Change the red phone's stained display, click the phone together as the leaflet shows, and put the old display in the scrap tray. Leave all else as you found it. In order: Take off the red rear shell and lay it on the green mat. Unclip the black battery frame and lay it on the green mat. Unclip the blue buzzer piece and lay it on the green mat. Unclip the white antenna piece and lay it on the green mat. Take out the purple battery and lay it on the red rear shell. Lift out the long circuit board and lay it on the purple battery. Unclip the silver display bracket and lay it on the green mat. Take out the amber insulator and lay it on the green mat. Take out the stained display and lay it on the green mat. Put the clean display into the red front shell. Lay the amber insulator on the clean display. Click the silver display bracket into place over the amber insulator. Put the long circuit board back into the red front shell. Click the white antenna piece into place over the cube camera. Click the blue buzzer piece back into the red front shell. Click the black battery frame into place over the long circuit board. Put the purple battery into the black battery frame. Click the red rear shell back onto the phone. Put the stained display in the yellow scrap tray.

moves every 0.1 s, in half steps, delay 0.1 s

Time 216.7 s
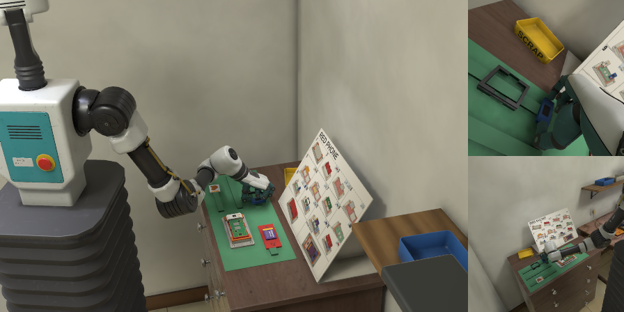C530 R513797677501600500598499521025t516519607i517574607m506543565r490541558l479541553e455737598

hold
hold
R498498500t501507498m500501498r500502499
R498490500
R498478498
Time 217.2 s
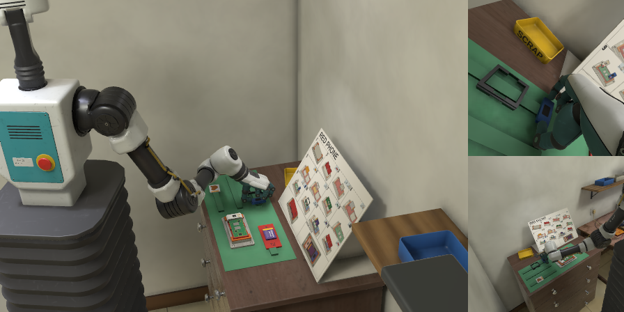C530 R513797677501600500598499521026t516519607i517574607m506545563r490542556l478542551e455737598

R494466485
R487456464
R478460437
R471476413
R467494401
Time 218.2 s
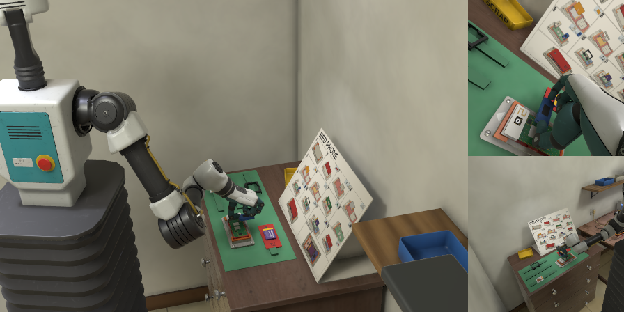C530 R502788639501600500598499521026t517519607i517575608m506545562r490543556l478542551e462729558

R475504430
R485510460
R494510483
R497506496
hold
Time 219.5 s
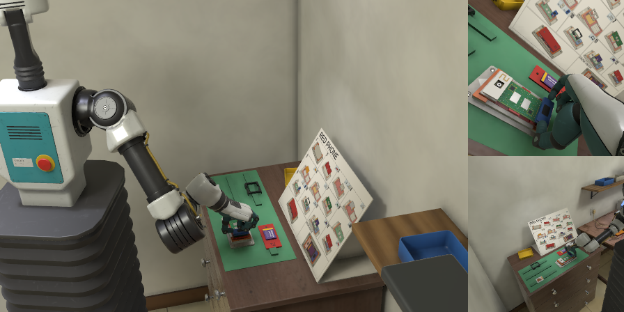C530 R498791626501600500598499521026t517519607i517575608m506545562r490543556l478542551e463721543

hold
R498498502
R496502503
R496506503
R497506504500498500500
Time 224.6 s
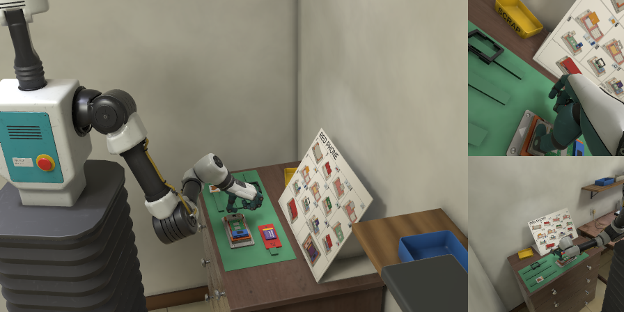C530 R502790656500600500598500519032t516514609i515579610m506544574r490541564l478540558e456736570

R515498613
R516496611l501499501
R518496611
R517502603500502498500
R512508590
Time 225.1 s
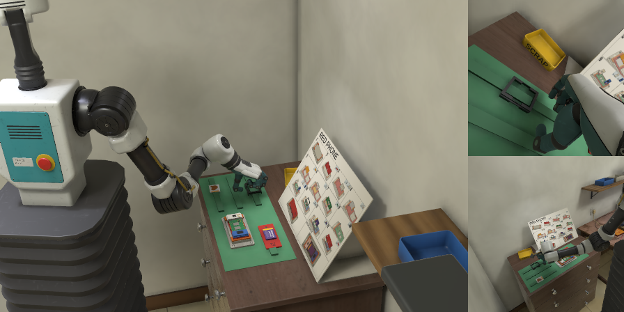C530 R507791686500600500598500519032t516514609i515579610m506544574r490541566l479539560e451738604

R507516555
R503522523
R500516502
hold
hold
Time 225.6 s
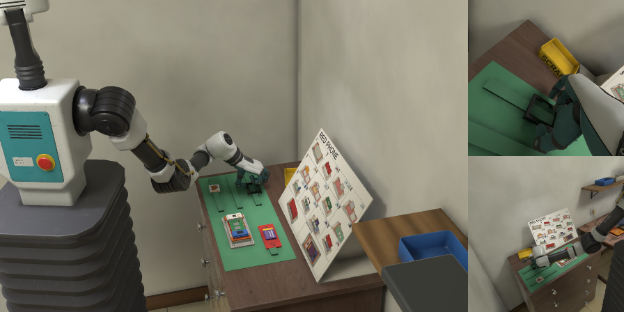C530 R509795697501600499598499518032t516514609i515579610m506544574r490541566l479539560e449732621

hold
hold
R498496498
R499496496
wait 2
R498496498
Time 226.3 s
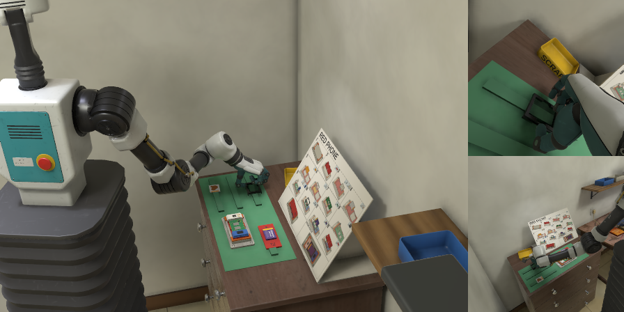C530 R509795697501600500598499518032t516514609i515579610m506544574r490541566l479539560e449733620

hold
R498500498
R498506498
R498508498
R498504500
R498500500
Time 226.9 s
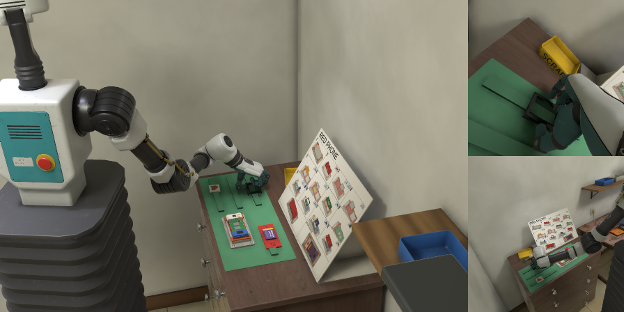C530 R509797696501600500598499518032t516514609i515579610m506544574r490541566l479539560e449733620

hold
hold
Rt501504498i501496498
hold
Rt501504498i501496498
Rt500503499i500495500
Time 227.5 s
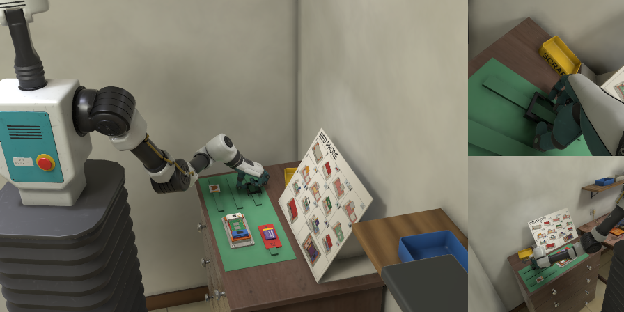C530 R509797697501600500598499518027t516518607i516576608m506544574r490541566l479539560e449732621

Ri500498499
Rt500504499i501496499m500500498r500500498l500501498
Rt500506499i501494498m500500497r500500497l501500497
Rm500500497l501500497
Rt501507498i501493498m500500497r500500497l501500497
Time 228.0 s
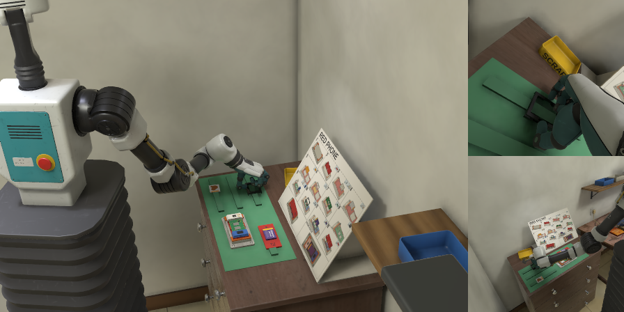C530 R509797697501600500598499518026t516519607i517574608m506544572r490540564l479539558e449732621

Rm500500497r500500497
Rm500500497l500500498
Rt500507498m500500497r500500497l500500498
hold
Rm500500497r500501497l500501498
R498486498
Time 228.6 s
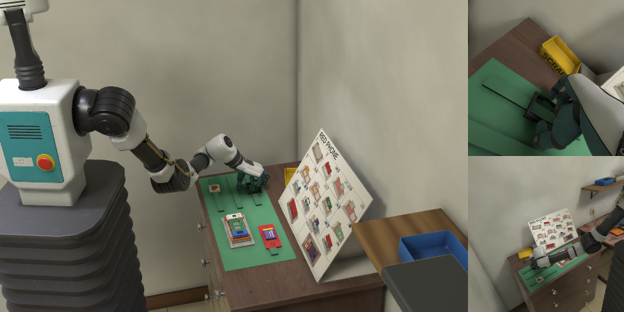C530 R509797697501600500598499518026t517519607i517574608m506544567r490540559l479539554e449732621

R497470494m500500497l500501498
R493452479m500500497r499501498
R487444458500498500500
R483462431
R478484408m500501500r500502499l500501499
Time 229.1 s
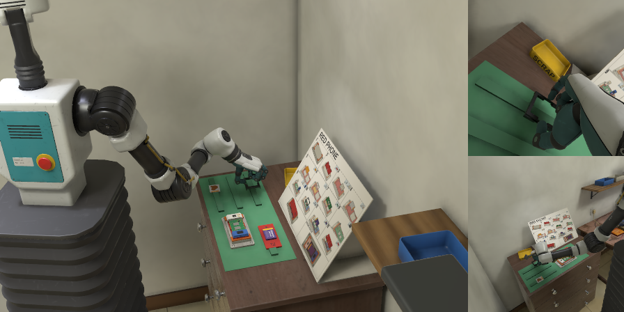C530 R508788691501600500598499519026t517519607i517574608m506544563r490542556l479541551e450735613

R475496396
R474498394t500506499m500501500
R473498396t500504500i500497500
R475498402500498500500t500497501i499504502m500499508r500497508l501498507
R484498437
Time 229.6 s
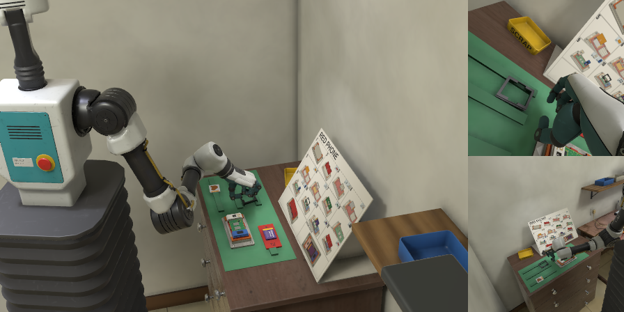C530 R501787664501600500598498519014t517527605i518567606m506545563r490543556l478542551e453739584

R493498479r500498506
Rm500500505r500500502
Rr500500502l500500502
R499498506t499493501i499506500
R500500514500498498500r500500502
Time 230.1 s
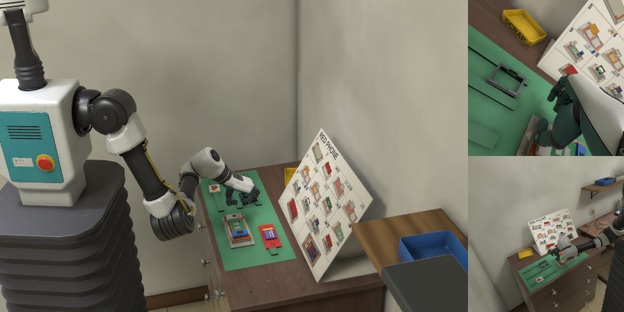C530 R500787658501600500598499520020t517523606i517572608m506544574r490540564l479539558e454738575

R504504531501498494500
R507512557501496490500r500500501
R510516580504494488500
R511516588504494486500
R512518580504494486500
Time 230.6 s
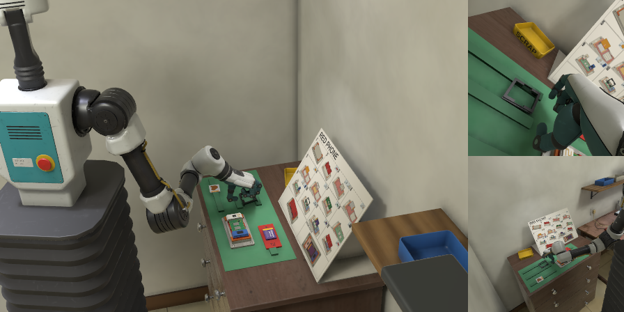C530 R502790672508600502597492523030t516516607i516577608m506544574r490540566l479539559e450740586

R507518551
R503516523501498496500
R499508508
R498500500502500498500
hold
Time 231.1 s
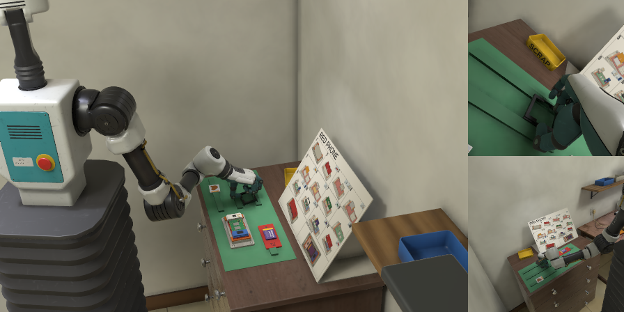C530 R504795682513599503596486526030t516516607i516578608m506544574r490540566l479539559e446740599

hold
R500502498
R500508498500502500500
R498510498
R498506500
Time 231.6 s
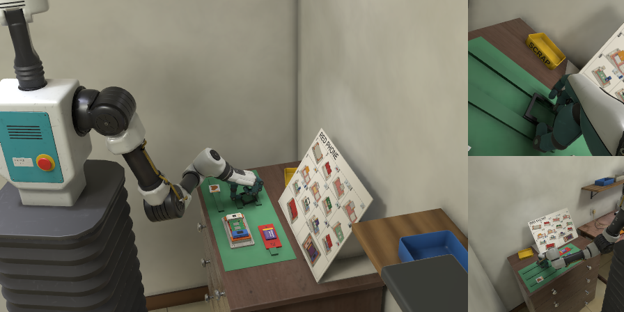C530 R504796681514599504596486525030t516516607i516578608m506544574r490540566l479539559e446740598

hold
hold
Rt500503499i500495500
Rt501504499i501495500
Rt501505500i501495500
Rt500502500i500499499
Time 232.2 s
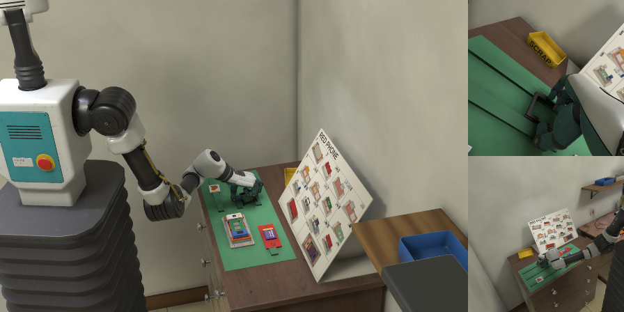C530 R504797681514599504596486524027t516517607i516575608m506544574r490540566l479539559e446740599

Rt500504499i500497498m500500498r500500498l500500499
Rm500500497r500500497l500500497
Rt500505499i500496499m500500497
Ri501495499m500500497r500500497
Rt500506499i501494499m500500497r500500497l501501498
Rt500507498i501493498m500500497l501501498
Rm500500497r500500497l501501498
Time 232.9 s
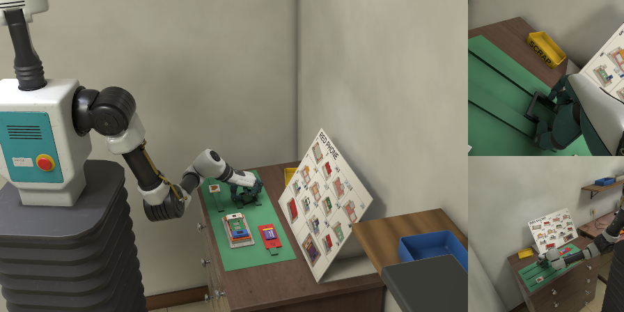C530 R504797681514599504596486525026t516519607i516575607m507544569r490540562l479540556e446740599

R498496500
R498488500500500502500m500500497r500501497l500500498
R500478500497500506500
R502472500496500516500m500500497l500500498
R502474500495500522500
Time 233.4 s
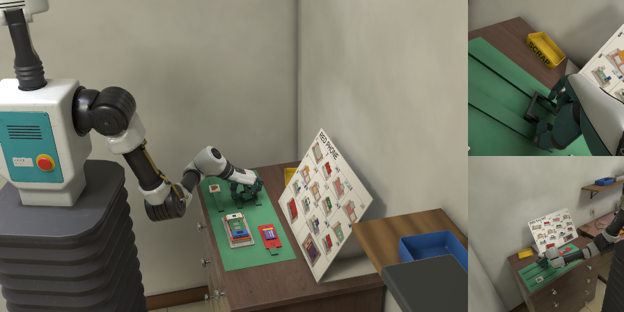C530 R504794681510599503596489525025t516519607i516575608m507544565r490541558l479541553e447740598

R500482500496500516500i501493498m500501498r499501499l500501499
hold
hold
Rr500501499
R498494500
R497484494
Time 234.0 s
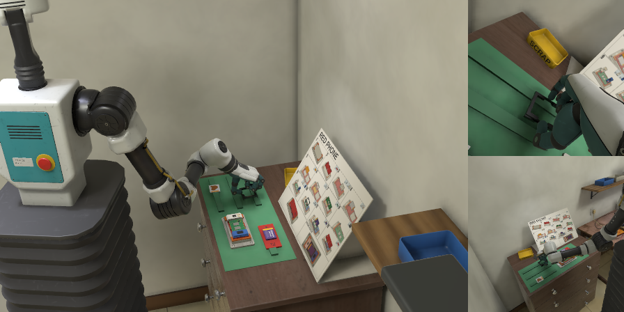C530 R504792681501600500597499525026t516519607i516575608m507545563r490542556l478542551e451739599

R496474481
R489474458
R484482437
R481488427500502500500
R482494425
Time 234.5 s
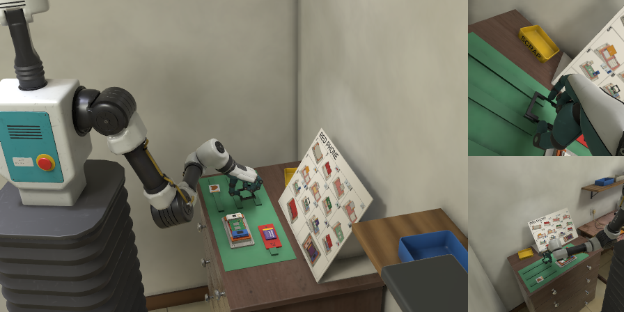C530 R502787671501600500597498524026t516519607i516575608m507545563r490543556l478542551e452739590

R482498425
R481498427498502502500
R481498427
R481498427
R482500425500502500500
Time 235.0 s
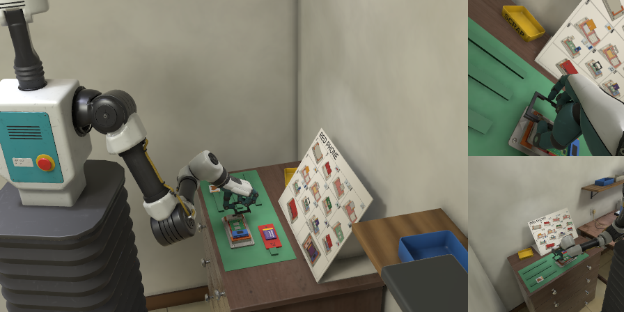C530 R498787651501600500597499523026t516519607i516575608m507545563r490543556l478542551e455736568

R483500429
R486510450
R491518475
R497516492
hold
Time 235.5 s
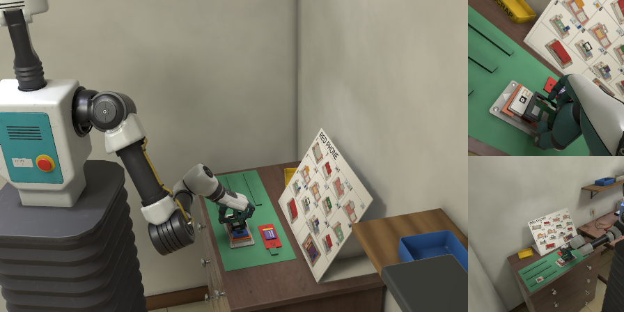C530 R495790637501600500598499522026t516519607i516575608m507545563r490543556l478542551e456730553

hold
hold
hold
hold
R497498504
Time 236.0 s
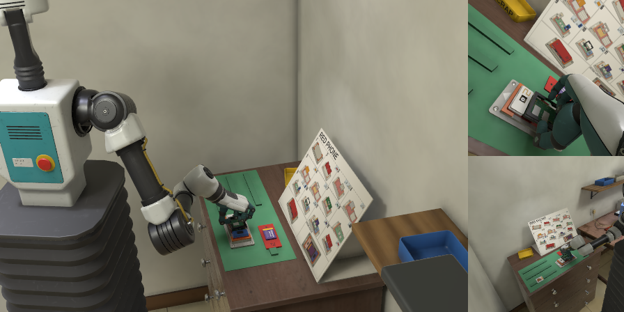C530 R495790637501600500598499522026t516519607i516575608m507545563r490543556l478542551e456730553

hold
hold
hold
R500502502
R500508502
R498508502
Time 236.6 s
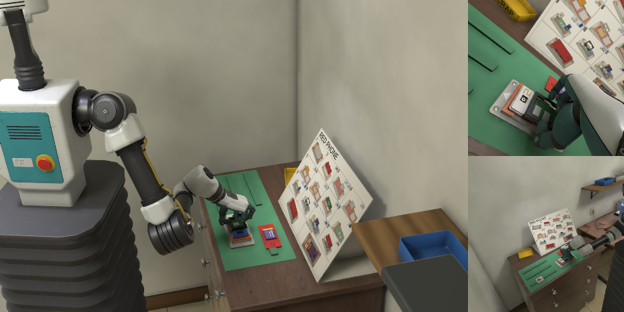C530 R495791638501600500598499522026t516519607i516575608m507545563r490543556l478542551e456731553

R497506504
R497504504
R500502502
R500500502
hold
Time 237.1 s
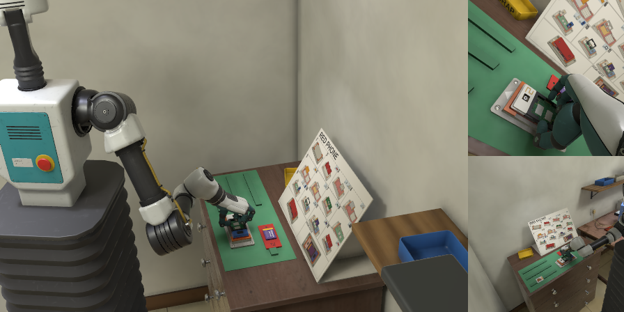C530 R495792638501600500598499522026t516519607i516575608m507545563r490543556l478542551e455732554

hold
R498504502t500512497i502488496m500500501r500500501
R498510500t501519494i504481492m500500502l500500501
R496514497t501522492i504478490m500500501
R496518497r500501499l500500499
Ri503478491m500500499
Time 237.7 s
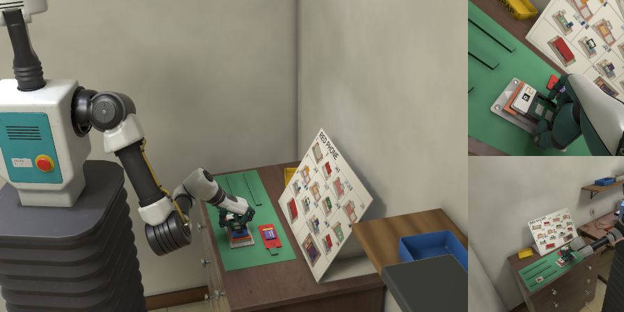C530 R495793638502600501598498522026t517520606i517575607m507545564r490542557l478542552e454732554

R498518498t502522493
hold
hold
hold
hold
R500508500t502523492i504476490
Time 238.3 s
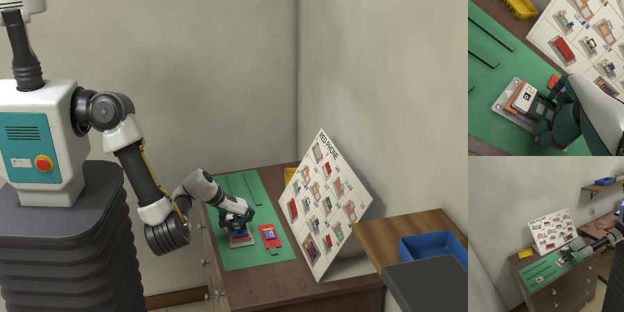C530 R495793638502600501597498522025t516520606i516576607m507545563r490543556l478542551e454732554

R502500502t501518495i503481493
R502498502t500506498i501493498
Rt499499500i500501500
R500500502t499497501i499504501
Rt499496502i499505502
